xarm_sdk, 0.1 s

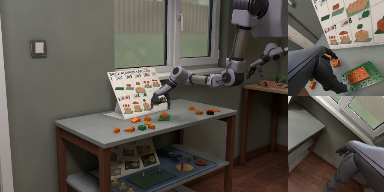R 364 -428 198, 0 0 -100, 100 0 0, 96, tips 15 -12 123, 26 105 124, 5 106 125, -16 106 122, -40 102 103. L 492 338 78, 0 0 -100, -68 -73 0, 55, tips 15 1 124, 25 -94 126, 5 -44 74, -11 -40 66, -27 -38 59. Base. Camera -833 1570 477, 75 -63 -18, -64 -77 0
right.set_servo_cartesian([364.4, -428.3, 197.8, 180.0, 0.0, 90.0])
right.set_gripper_position(850)
right.move_thumb(15.0, -12.0, 123.1)
right.move_index(25.9, 105.4, 124.4)
right.move_middle(5.0, 106.3, 125.3)
right.move_ring(-16.1, 106.2, 121.7)
right.move_little(-39.7, 102.0, 103.2)
left.set_servo_cartesian([491.6, 337.6, 78.0, 179.9, 0.0, -42.8])
left.set_gripper_position(487)
left.move_thumb(14.9, 1.0, 124.2)
left.move_index(24.8, -94.3, 125.7)
left.move_middle(5.0, -43.6, 74.4)
left.move_ring(-11.3, -40.4, 66.0)
left.move_little(-27.1, -37.7, 59.3)
base.move(0.0, 0.0, 0.0)

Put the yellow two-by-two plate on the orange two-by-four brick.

left.set_servo_cartesian([480.6, 376.1, 71.6, 179.9, 0.0, -38.1])
left.set_gripper_position(368)
left.move_thumb(15.0, -9.3, 116.2)
left.move_index(23.8, -85.4, 119.8)
left.move_middle(5.0, -43.1, 74.1)
left.move_ring(-11.4, -40.4, 66.1)
left.move_little(-27.1, -37.7, 59.4)
base.move(0.0, 0.2, 0.0)
